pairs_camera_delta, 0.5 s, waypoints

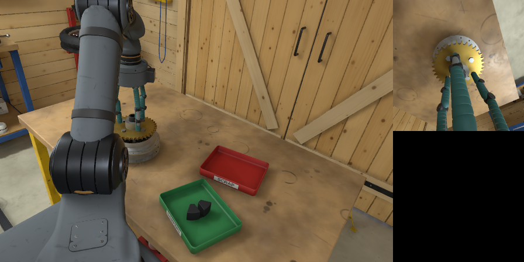R -208 -35 889, -8 84 54, -51 43 -75, 74. Camera 1443, 8 -84 -54

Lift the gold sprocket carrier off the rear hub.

position x=+0 y=+0 z=+0 rotation rx=-0.1 ry=+0.0 rz=+0.0 grip=-54
